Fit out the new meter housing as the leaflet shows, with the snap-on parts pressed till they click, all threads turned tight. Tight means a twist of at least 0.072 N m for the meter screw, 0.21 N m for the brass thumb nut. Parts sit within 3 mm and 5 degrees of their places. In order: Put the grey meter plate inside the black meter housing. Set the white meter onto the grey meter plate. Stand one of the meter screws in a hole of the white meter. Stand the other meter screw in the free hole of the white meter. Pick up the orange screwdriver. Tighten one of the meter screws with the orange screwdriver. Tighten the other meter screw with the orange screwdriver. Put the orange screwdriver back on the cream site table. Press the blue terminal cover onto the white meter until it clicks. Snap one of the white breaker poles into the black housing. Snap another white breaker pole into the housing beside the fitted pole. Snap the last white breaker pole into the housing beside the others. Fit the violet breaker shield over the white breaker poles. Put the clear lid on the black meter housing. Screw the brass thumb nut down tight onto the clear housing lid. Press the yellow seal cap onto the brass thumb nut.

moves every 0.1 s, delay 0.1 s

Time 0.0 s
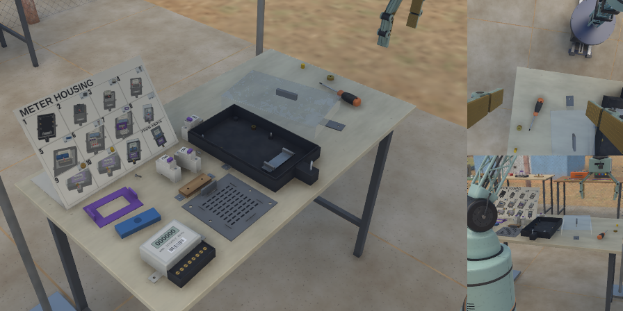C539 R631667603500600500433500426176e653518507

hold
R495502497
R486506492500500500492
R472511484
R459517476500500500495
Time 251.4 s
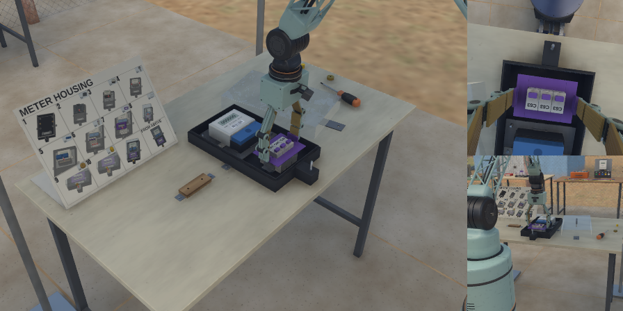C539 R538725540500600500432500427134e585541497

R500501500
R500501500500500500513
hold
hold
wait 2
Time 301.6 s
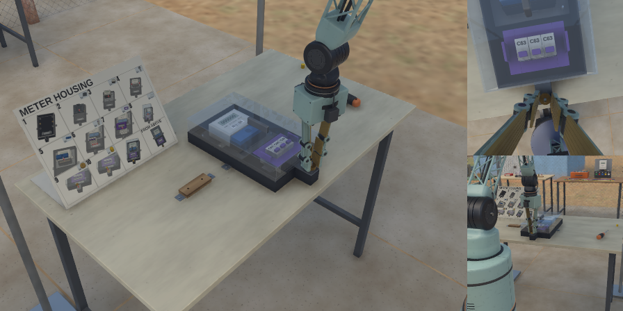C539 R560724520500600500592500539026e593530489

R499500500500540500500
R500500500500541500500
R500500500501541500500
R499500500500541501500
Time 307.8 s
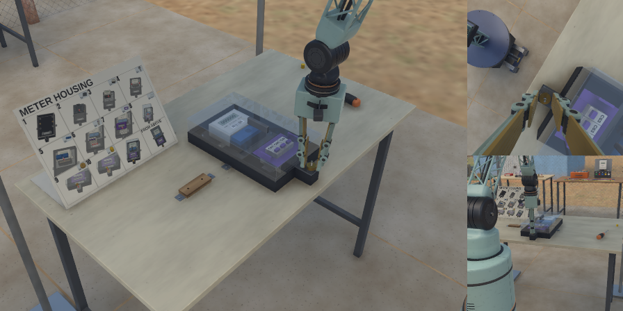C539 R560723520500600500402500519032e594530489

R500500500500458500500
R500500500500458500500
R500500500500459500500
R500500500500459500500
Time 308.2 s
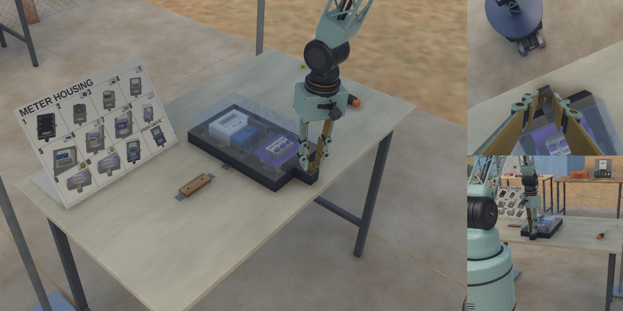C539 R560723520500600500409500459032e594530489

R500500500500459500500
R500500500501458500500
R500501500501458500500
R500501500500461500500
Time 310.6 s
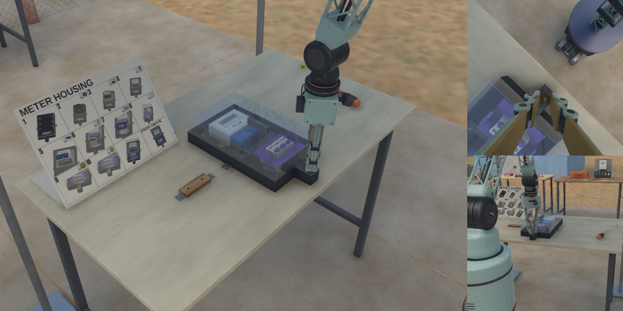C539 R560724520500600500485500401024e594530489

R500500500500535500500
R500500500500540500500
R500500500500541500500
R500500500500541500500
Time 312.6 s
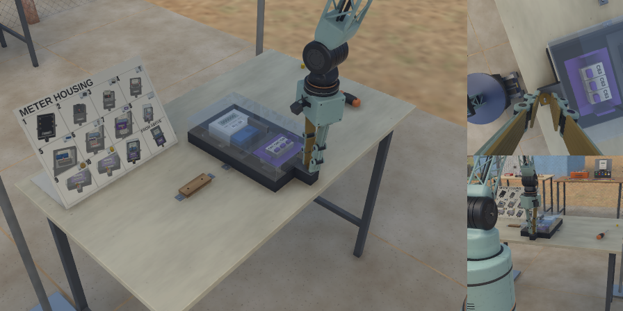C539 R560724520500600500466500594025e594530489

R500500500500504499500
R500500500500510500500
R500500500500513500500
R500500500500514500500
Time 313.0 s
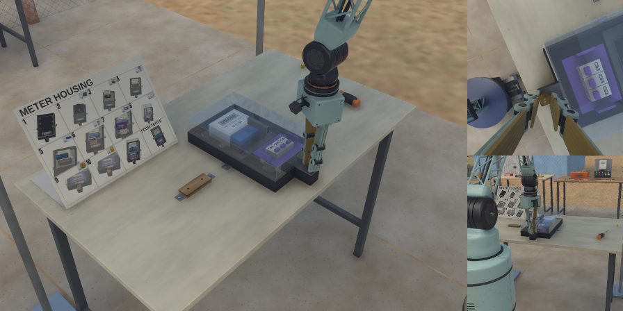C539 R560724520500600500474500597025e593530489

R500500500500510500500
hold
hold
R500500500500503500510
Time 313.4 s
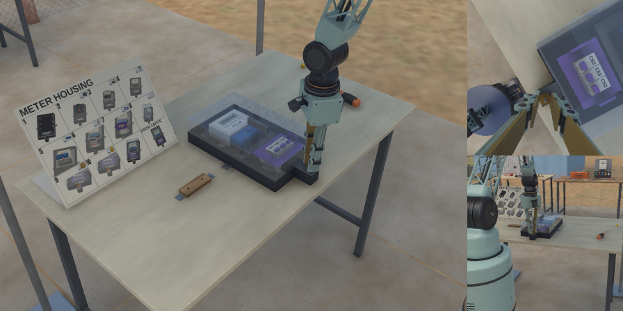C539 R560724520499600500483500599025e594530489

R500500500500503499508
hold
hold
hold
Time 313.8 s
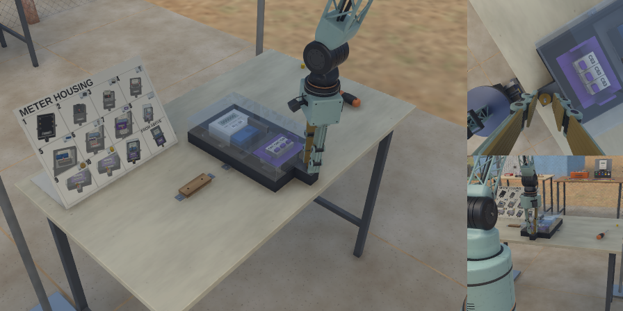C539 R560724520500600500485500599033e593530489

hold
hold
hold
R500490500
R500479501
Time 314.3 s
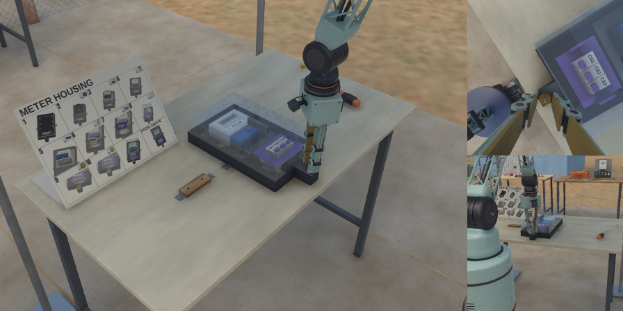C539 R560724520500600500485500599033e594530488

R500466502
R500461506500501500500
R501459514500503501500
R502464525500504501500
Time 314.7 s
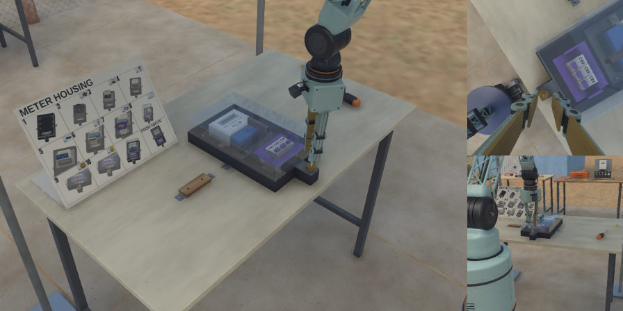C539 R560709522500600501486499599033e603520482

R504475541500507501500
R505485554500510501500
R506495564501512502500
R505501566501512502500
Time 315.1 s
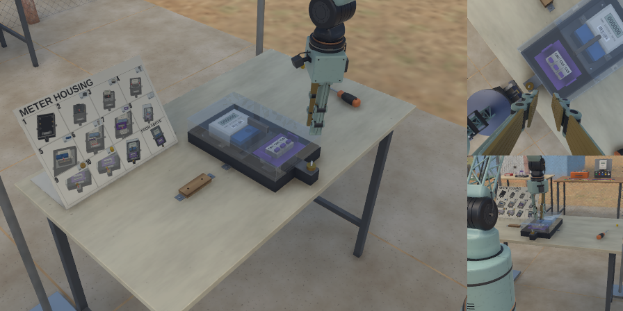C539 R561699540497600501498499600033e611520489

R505504566502512503500
R506504567503512503500
R507504567504513503500
R506504568504512502500
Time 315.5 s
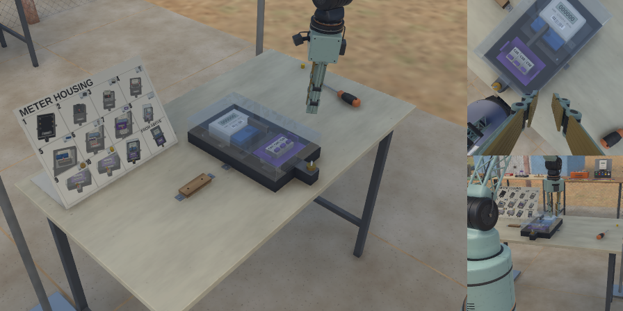C539 R564700567494600502515499599033e614528504

R505504568504512502500
R505504567503512503500
R506504566504513503500
R506504567504512503500
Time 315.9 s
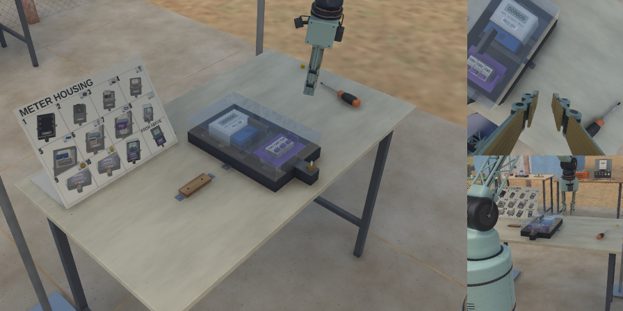C539 R566701595491600504532499595033e616538518

R505504567504512503500
R506505568504512503500
R506505567504513503500
R506504567504513503500
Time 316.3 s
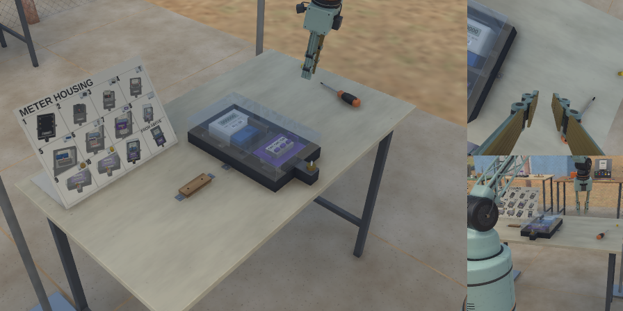C539 R568702622489599507548499588033e619551532

R505505567504512503500
R505505567504512503500
R505504568504512503500
R506504568505513504500
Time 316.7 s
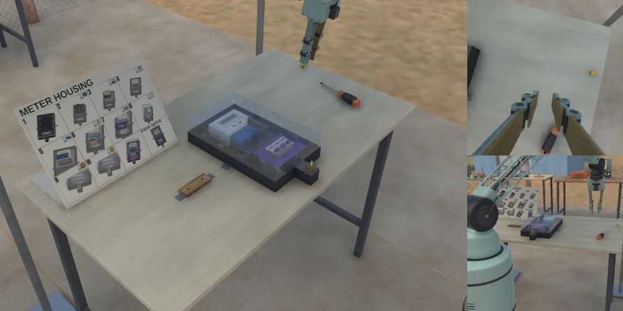C539 R571704650488599511563499578033e621568546

R505505566505512504500
R505506564504512503500
R504512559504511503500
R503518552504510503500
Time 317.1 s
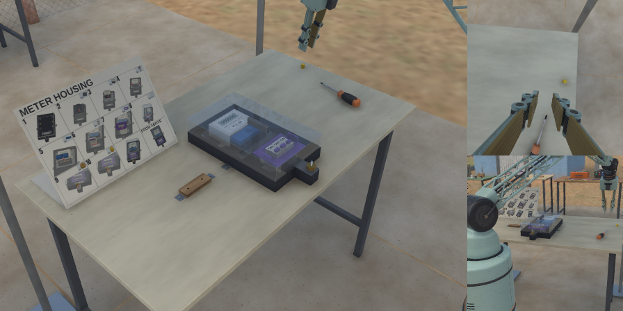C539 R573705676487598514575500566033e623593559

R503524541504507502500
R502530531504505502500
R500535519
R500536512503502501500
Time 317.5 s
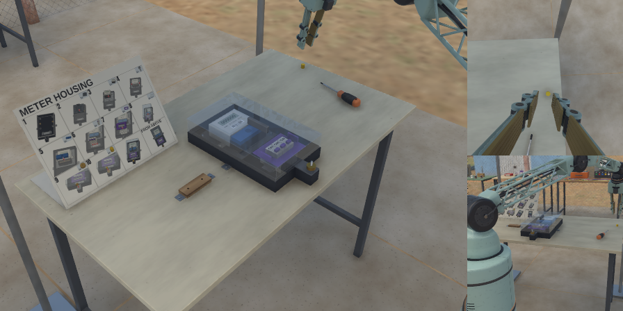C539 R574713690486598517580501559033e623612565

R499533506
R500529503
R500518501
hold
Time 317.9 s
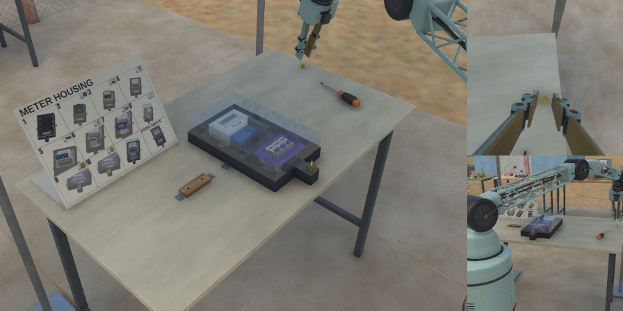C539 R574728693486597519581500558033e623622568

hold
R499505500
R499515500
R499519501
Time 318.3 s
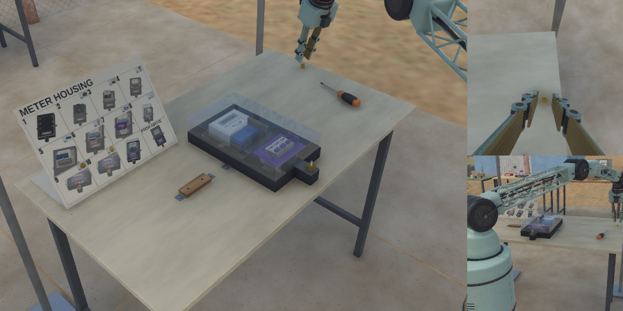C539 R574730693486597519581500558033e623623568

R499516501
R500510500
hold
hold
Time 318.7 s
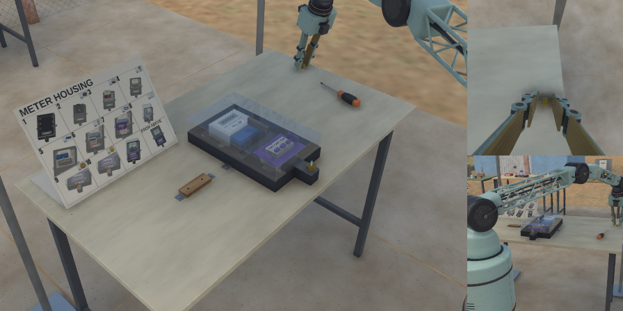C539 R574736694486597519581500558033e622626568

R500499500501500500467
hold
hold
hold
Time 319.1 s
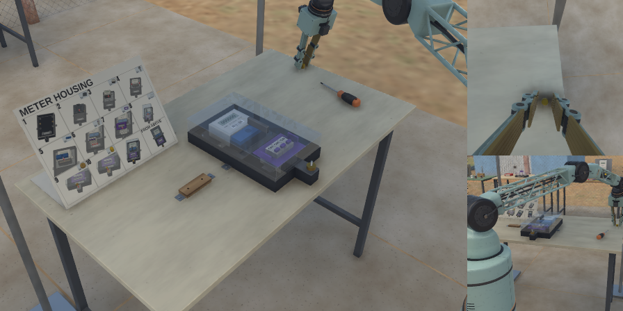C539 R574735693486597520581500558027e622624568

hold
hold
hold
hold
R500490500
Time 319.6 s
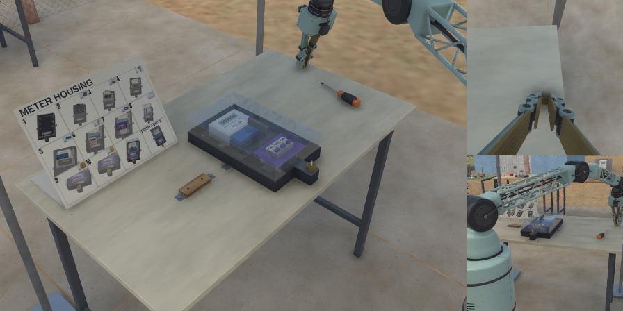C539 R574735694486597520581500558014e622624568

R500479500
R500465498
R499459495499499500500
R499457488499497500500
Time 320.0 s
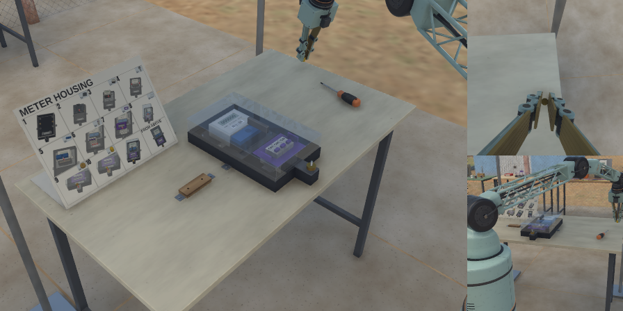C539 R574723693485597521581500558014e623615566

R499459482499495500500
R498466472499493499500
R497473464499491499500
R496481455498489499500
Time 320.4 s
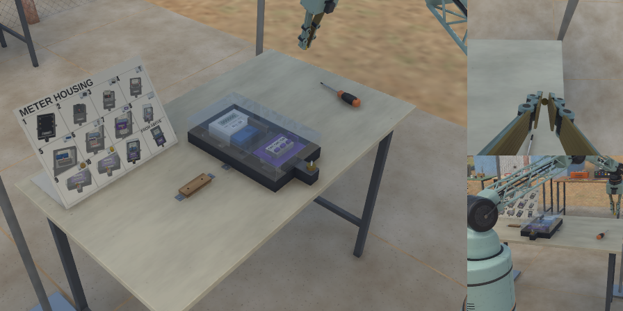C539 R573710684484597520576499565014e624598561

R496488447498487499500
R495495441497485500500
R495498436497484500500
R495500435497483499500
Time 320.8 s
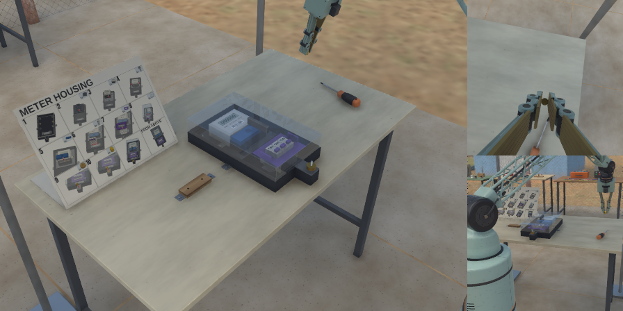C539 R571705658480596518560498580014e624567546

R494501434497483499500
R494500434497483499500
R495500435496483499500
R494500435496483499500
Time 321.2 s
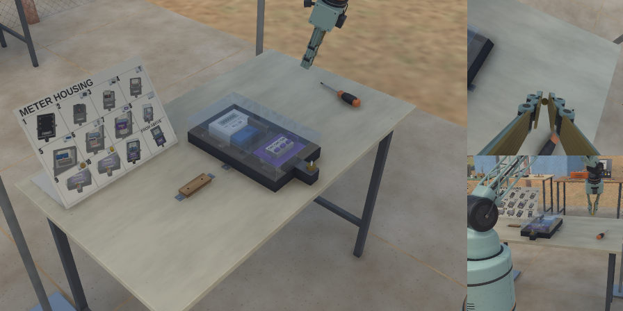C539 R569705630477597513539497592014e624551534

R494501434497483499500
R494501434497483499500
R494500434497483499500
R494501435497483499500
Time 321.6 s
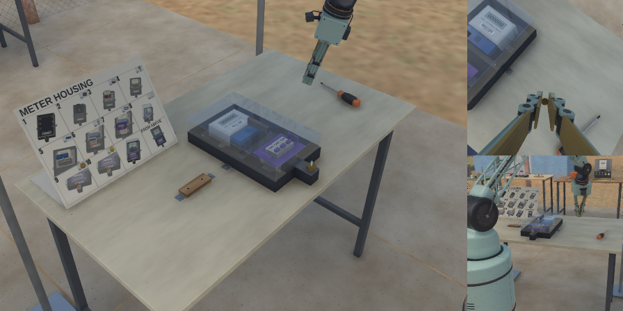C539 R567705606476597508519497598014e623542525

R494501435497482500500
R494501435497482500500
R494501434497483499500
R493500434497483499500
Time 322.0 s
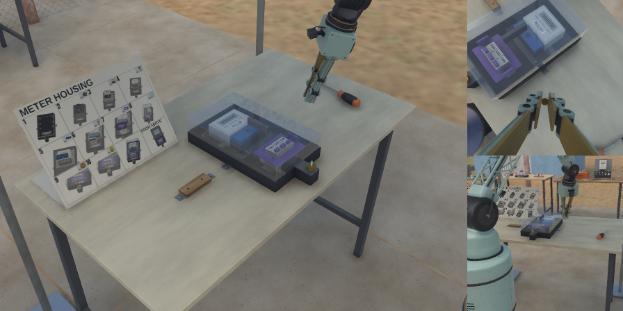C539 R564706575475597501492497600014e620531511

R493501435497483499500
R494500435497482499500
R493501434497483500500
R494500435497483500500
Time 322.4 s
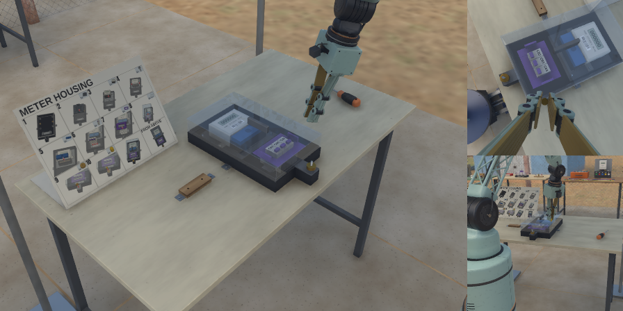C539 R562706547477597495468498595014e617524499

R493501435497483500500
R494505441497484500500
R495516455498488500500
R496523473497492500500
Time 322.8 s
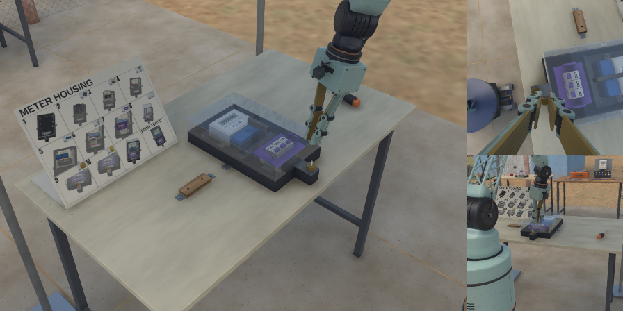C539 R560708523479597490449498586014e612521490

R497525488
R499520497498499500500
R499510500
hold
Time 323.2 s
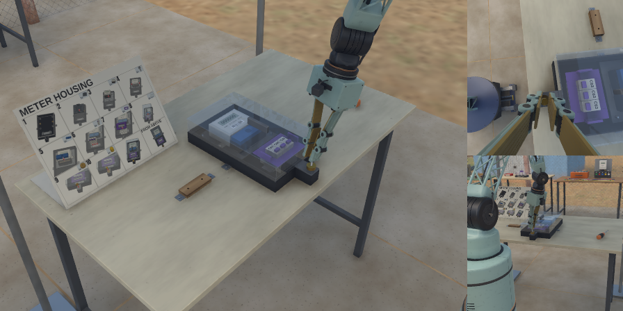C539 R560716520480597487446500584014e607526495

hold
hold
R500502501
R500504501
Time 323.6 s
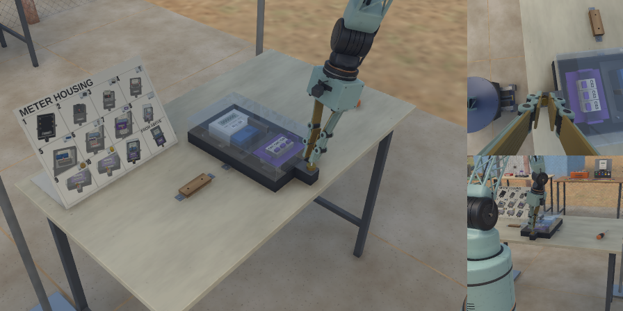C539 R559716520480597487446500584014e607526495

R500505500
R500504500
hold
hold
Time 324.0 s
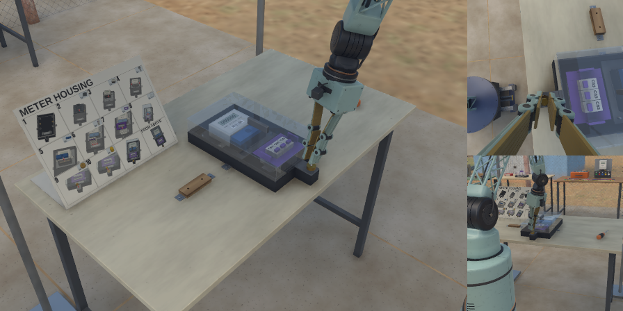C539 R560718520480597487446500584014e606527496

hold
R500503500
R500507500
R500509500
R500509500
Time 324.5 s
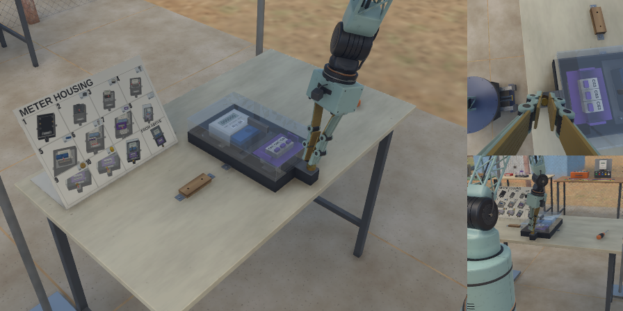C539 R559719520480597487446500584014e606528497

R500512501
R500515500
R500516500
hold
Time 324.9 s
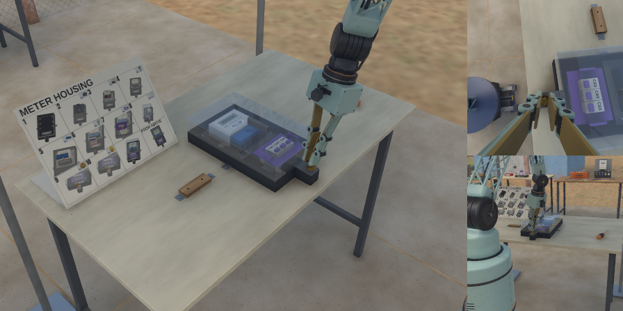C539 R560719520479597487446500584014e605528497

hold
hold
hold
hold
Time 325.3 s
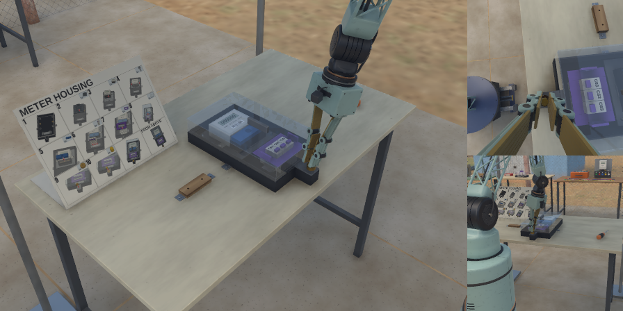C539 R560721520479597487446499584014e605529498

R499504500
R499500500
R500499500
hold
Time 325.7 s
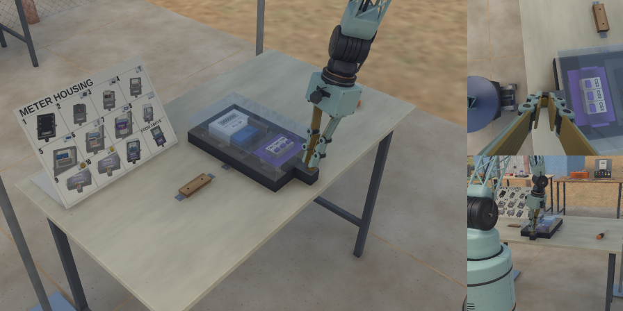C539 R560721520480597487446500584014e605529498

hold
hold
hold
R499499501499500498516
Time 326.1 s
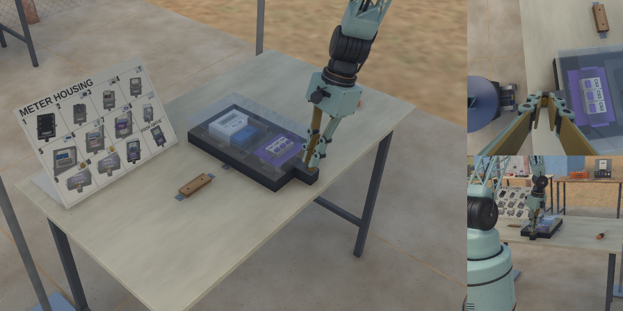C539 R560721520477597488446498584014e605529498

hold
R500499500501500501500
hold
hold
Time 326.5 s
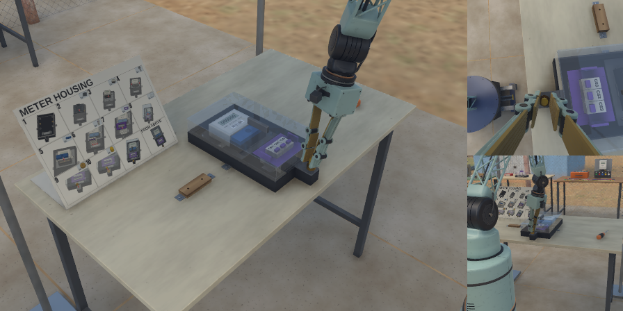C539 R560721520480597487446500584030e605529498

hold
hold
hold
R499492500
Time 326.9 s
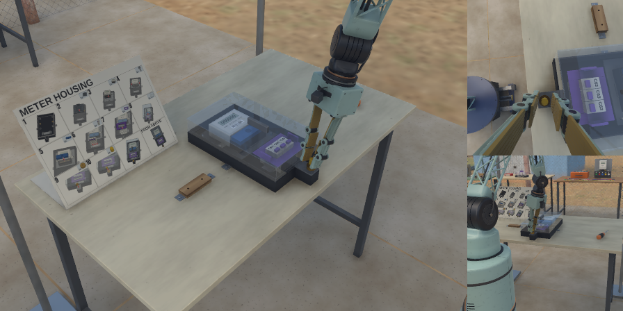C539 R560721520480597487446500584030e605529498

R499483500
R501469499
R503460498500500500512
R511454490
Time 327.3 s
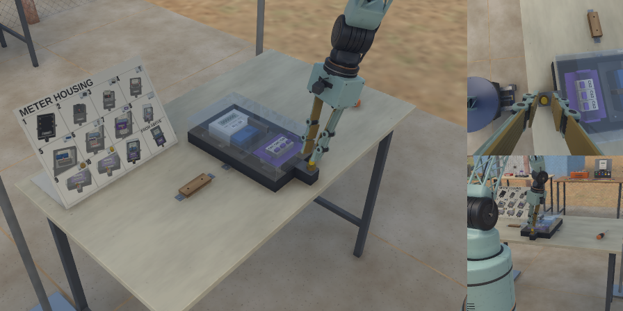C539 R560709520479597488446499584030e611521490

R518455483500500500525
R524461478
R525468477499499499507
R520478482
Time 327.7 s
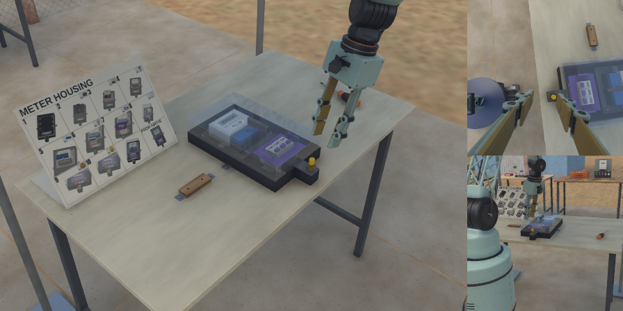C539 R569692511479597489446498584060e625508475

R514485487
R507494494498500499500
R502499498
hold
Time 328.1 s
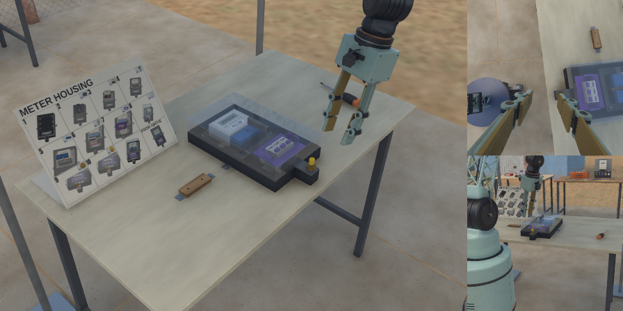C539 R572688508479597488446499584060e629505471

hold
hold
hold
hold
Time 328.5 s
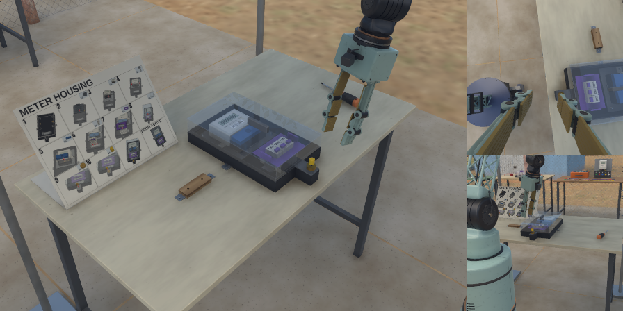C539 R572688508480597487446500584060e628505471

hold
hold
hold
hold
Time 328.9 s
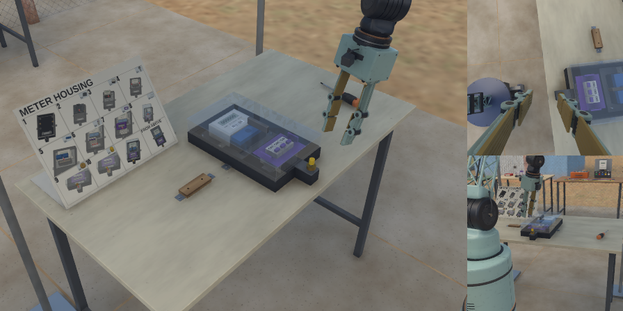C539 R572688508480597487446500584060e628505471

hold
hold
hold
hold
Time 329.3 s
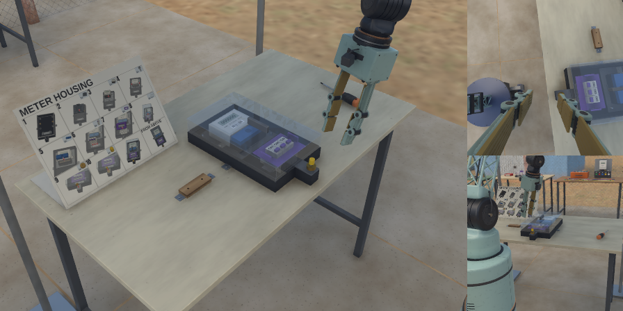C539 R572688508480597487446500584060e628505471

done
